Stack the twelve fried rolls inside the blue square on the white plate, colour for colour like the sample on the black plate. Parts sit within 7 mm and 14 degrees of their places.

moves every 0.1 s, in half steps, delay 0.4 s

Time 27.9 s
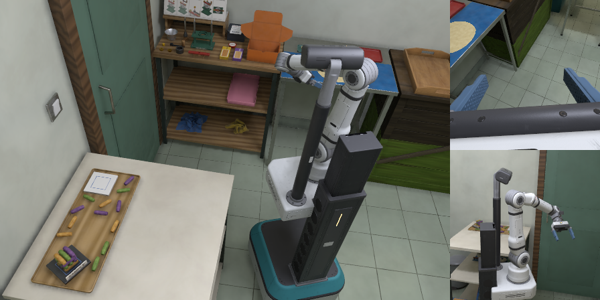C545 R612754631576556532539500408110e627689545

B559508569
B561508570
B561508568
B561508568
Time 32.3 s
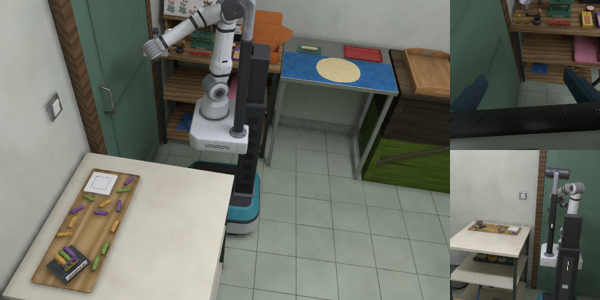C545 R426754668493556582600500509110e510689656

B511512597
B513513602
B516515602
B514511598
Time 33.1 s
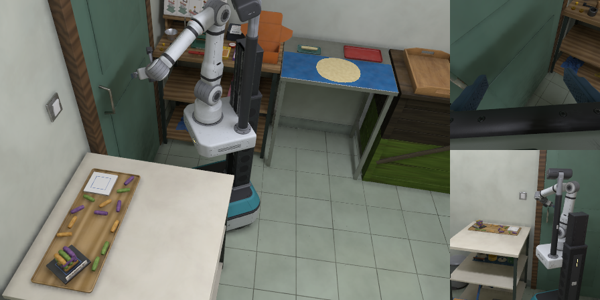C545 R419754623455556570584500554110e498689652

B515512590
B514512584
B510506582
B514511583
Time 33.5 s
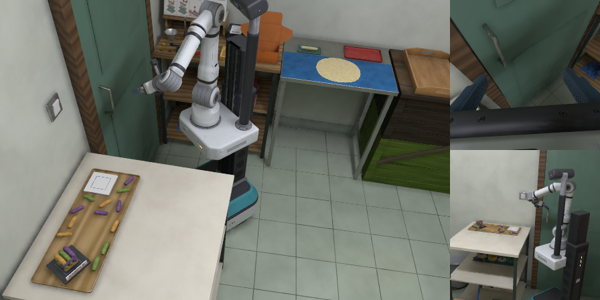C545 R424754600438557555567501575110e493689646

B513512576
B510506568
R492496520 B509507572
B509510569
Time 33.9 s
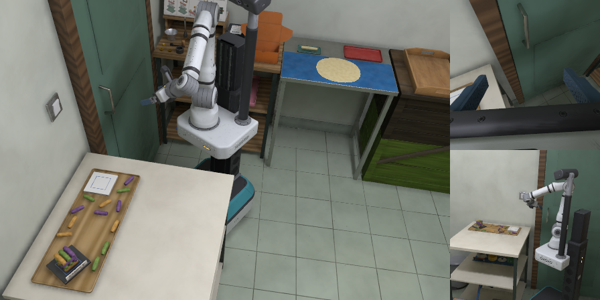C545 R435754576426557537545501589110e490689640

R504504487 B505506566
B506507566
B508511556
B505507546
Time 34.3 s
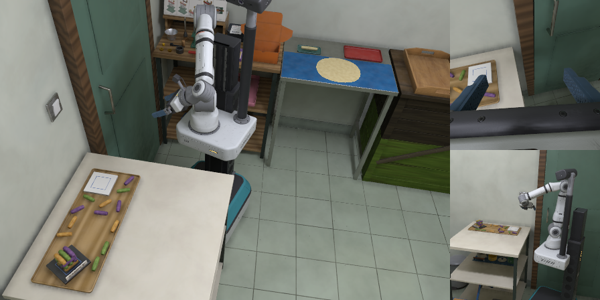C545 R446755560421556524529499596110e487689634

B503507544
B503509538
R505502491 B501508533
B500508527
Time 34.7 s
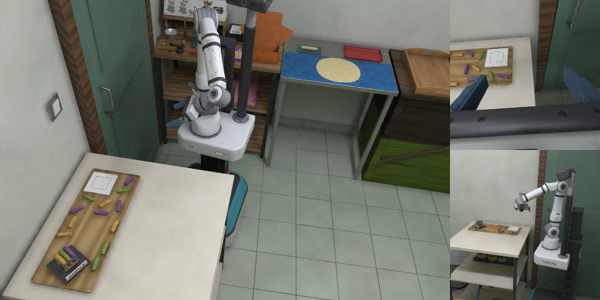C545 R457754551418556511513500599110e486689630

R496498504 B499509522
B499509516
R497500500
hold
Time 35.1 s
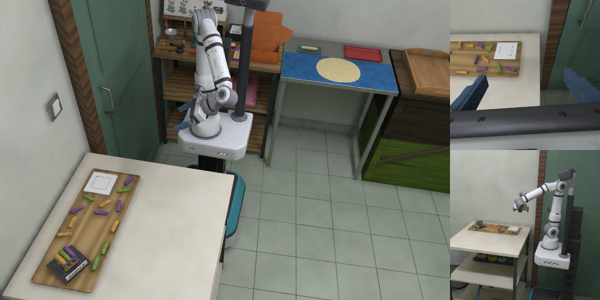C545 R463754547417556504505500600110e486689628

hold
hold
hold
B501500500
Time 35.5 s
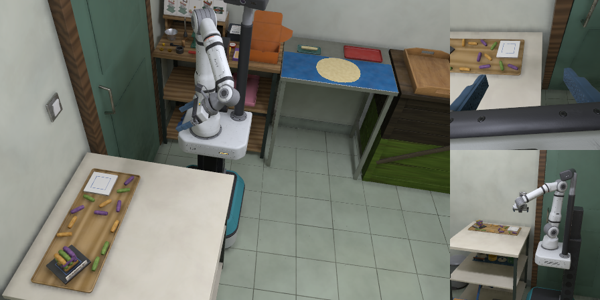C545 R464754547417556503503500600110e486689628

B507500500
B516500500
B521500499
B518499496
hold
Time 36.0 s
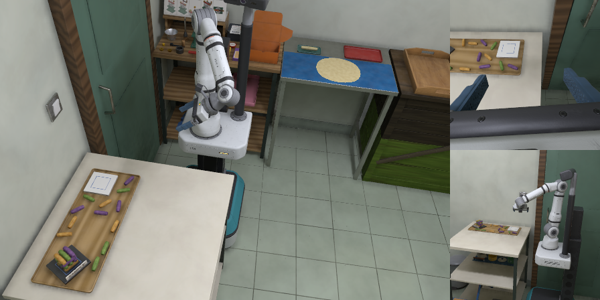C545 R464754546417556503503500600110e486689627

hold
hold
hold
hold
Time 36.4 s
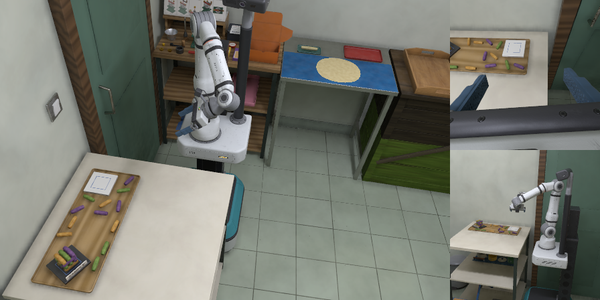C545 R463754538417556502503500600110e485689620

hold
hold
hold
R483512492504506501460 B500500500
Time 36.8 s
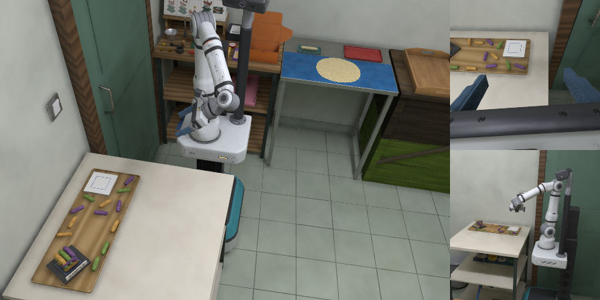C545 R463754539417556502503500600110e485689620

R465526485511514502460
R448540471516518504460
R438548465517520502460
R429554462516520501467
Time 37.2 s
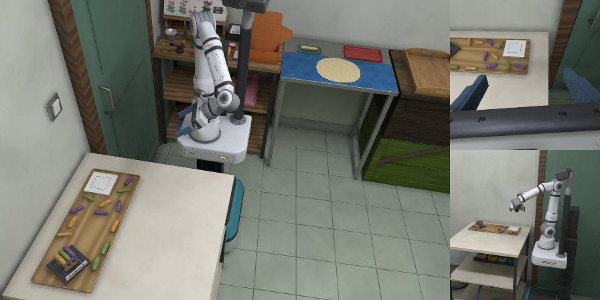C545 R463754539417556502503500600110e486688619

R426558459514518499500
R424560458511514499500
R424560458510512498500
R424560455508508497500
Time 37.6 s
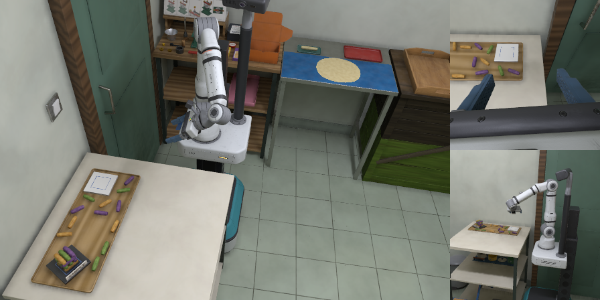C545 R452763533418553520517489598081e490688599

R423560454506506497500
R423560454503504497500
R424560452501504496500
R424560452500502494500
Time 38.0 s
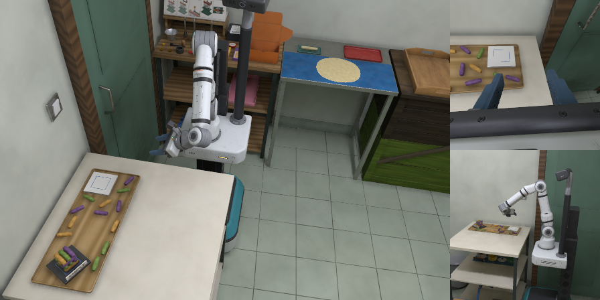C545 R434777522422552534527479594062e486693578

R424560452498500496500
R424560452497500497500
R424562450494498497500
R423562448494498497500
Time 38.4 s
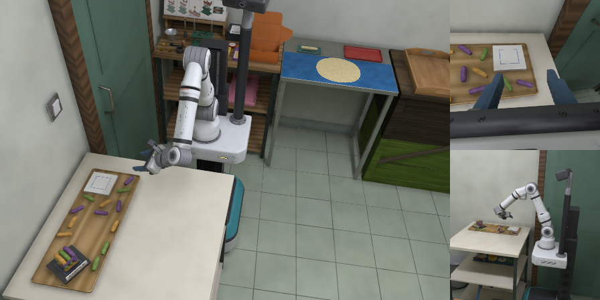C545 R418790513425554538530477592062e478701561

R423560451494496497500
R423558448493496499500
R423556448492496500500
R420552446490496499500
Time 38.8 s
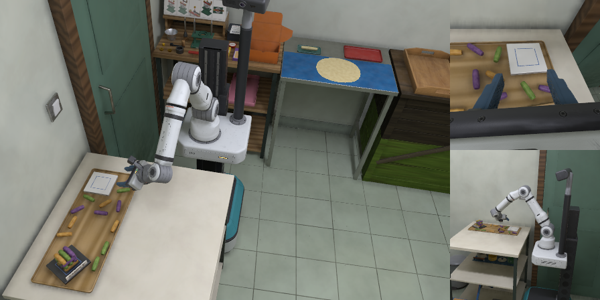C545 R402803502426556537530478593062e468711549

R417548446489496501500
R413540444486498503500
R414536443485498505500
R418528444483498506500
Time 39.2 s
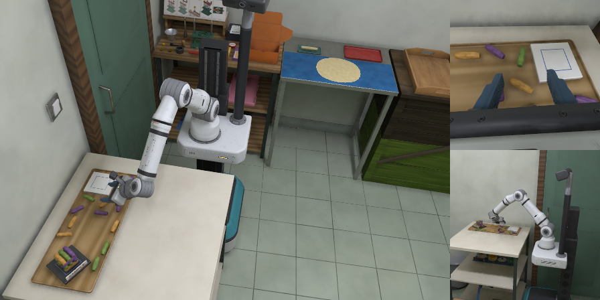C545 R386815492426559533528482594062e458723539

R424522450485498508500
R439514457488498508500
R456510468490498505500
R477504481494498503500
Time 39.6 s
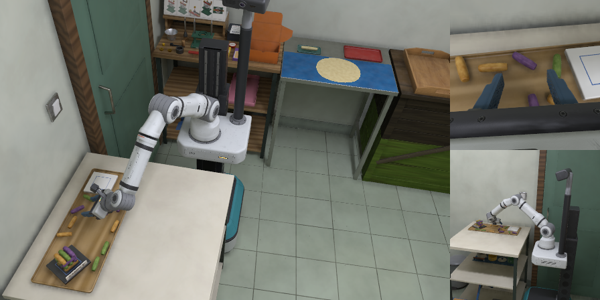C545 R370822482425560528528491596062e449736533

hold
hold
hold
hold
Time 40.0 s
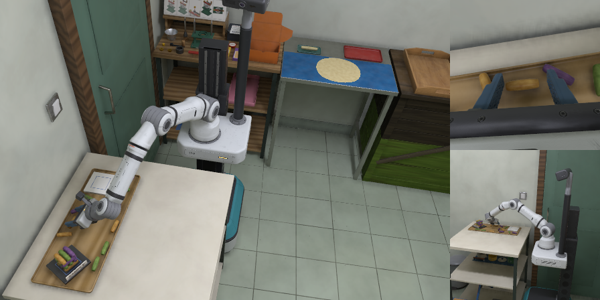C545 R358825474423559523528499596062e444745531

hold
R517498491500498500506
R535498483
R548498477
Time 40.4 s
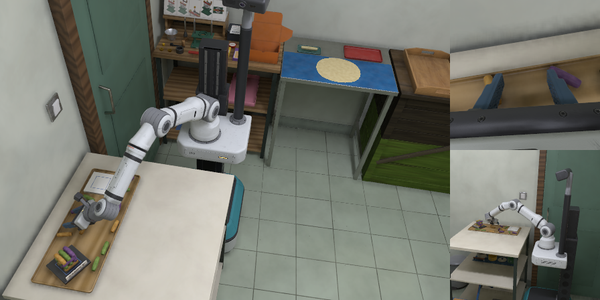C545 R358825474422559522528500596062e444745531

R550500475
R544500478
R533500484500498500500
R517498491
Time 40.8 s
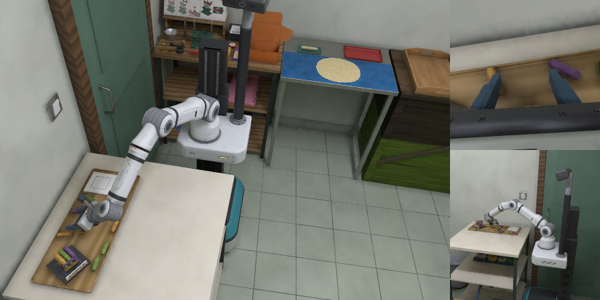C545 R364825471422559522527500596068e447744529

R506498497
hold
hold
R497514503500494500500
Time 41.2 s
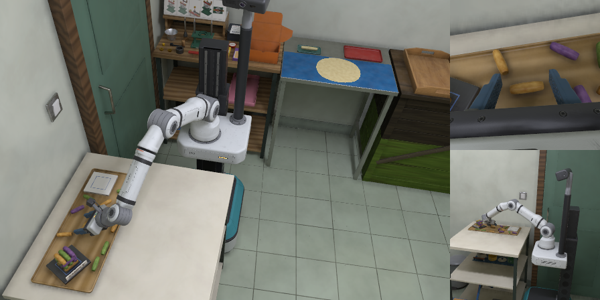C545 R371825467422559521526500597068e451743528

R497526503500486500500
R497528503
R499518501500496500483
R499512501
R499508501
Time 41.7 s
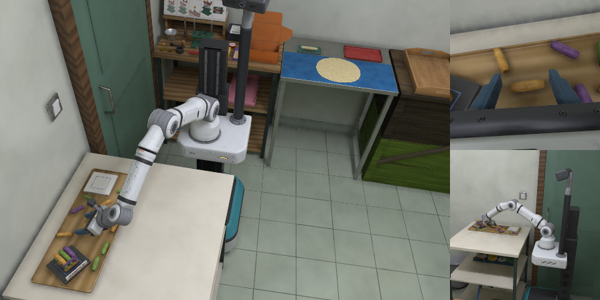C545 R371827467421559519523500597068e451743528

hold
hold
hold
hold
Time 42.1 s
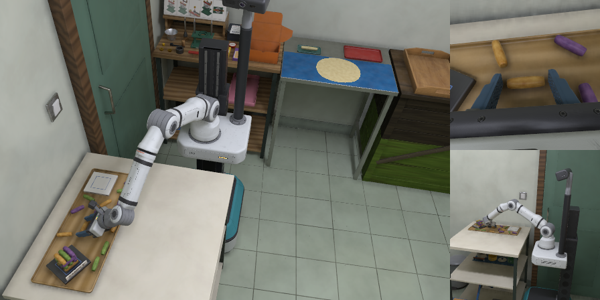C545 R370831468421559516520500598057e450744528

hold
hold
hold
R501492520
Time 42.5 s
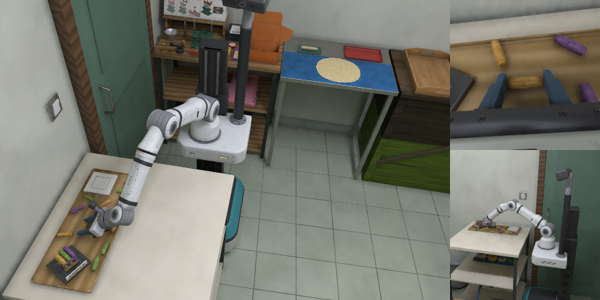C545 R370831468421559516520500598052e450744528

R503480541
R506468562501498501500
R509464576
R510468590500498503500
R507472599500498503500
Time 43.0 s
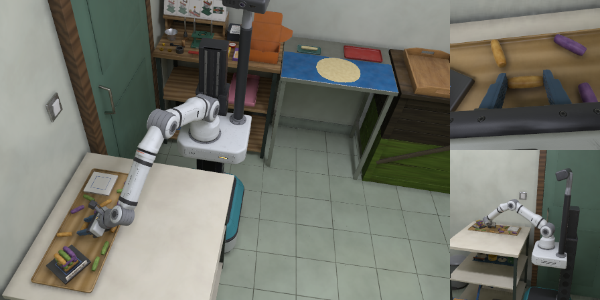C545 R371829472421559516520500598051e450740530

R510484601
R510492601500498500500
R509498603
R510500601
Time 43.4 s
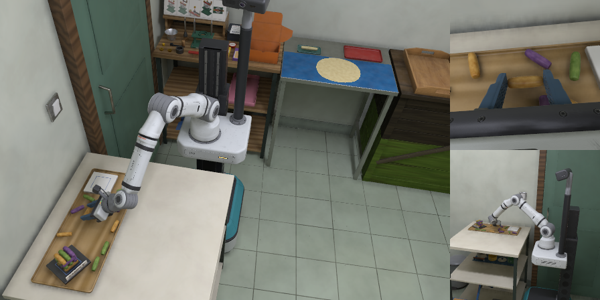C545 R372823487419557515518500598051e452725540

R510502593500502497500
R509500582498502496500
R507500566500504497500
R506500549
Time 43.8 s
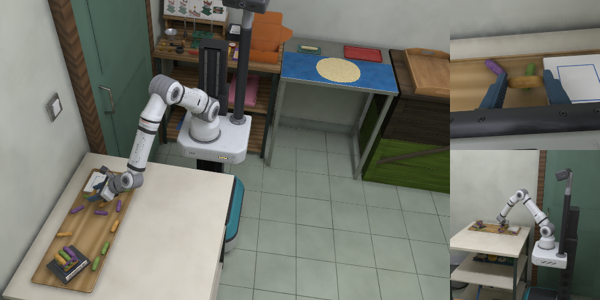C545 R374822511419557513516500599051e452715551

R504500525501502499500
hold
R499500501
hold
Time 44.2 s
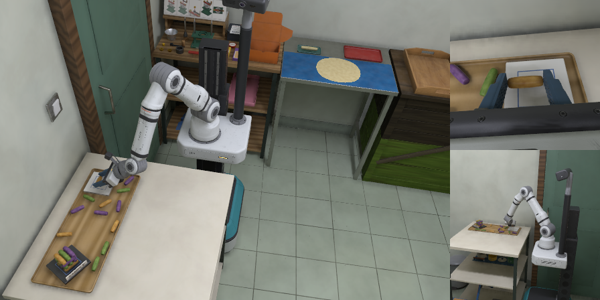C545 R375822524420558514517500598051e452710558

hold
R492508500
R485516502
R482520502
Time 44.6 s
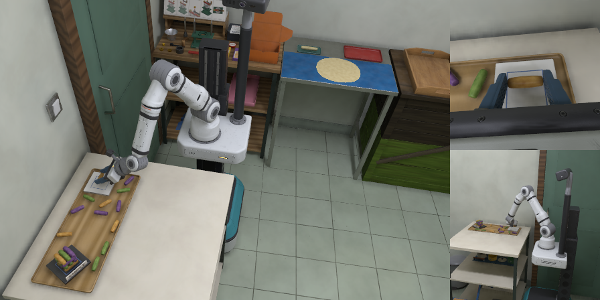C545 R376822526420559514518500598051e452710558

R483518501
R485516502
R487514502
R493508502
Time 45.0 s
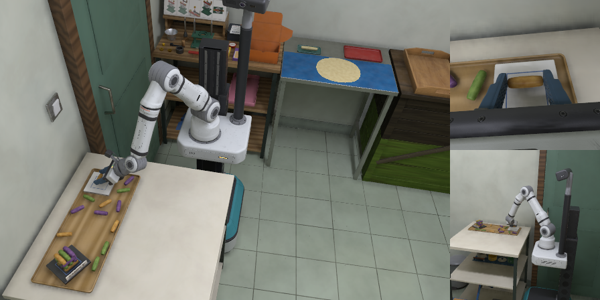C545 R373824526421559515518500598051e450712557

R497502500499500501517
hold
R500500500
hold
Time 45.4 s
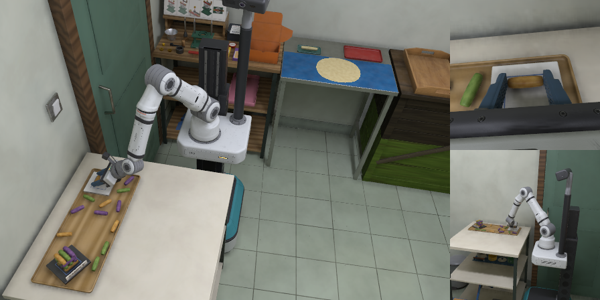C545 R370828527420559515518500598051e447714556

hold
hold
hold
hold
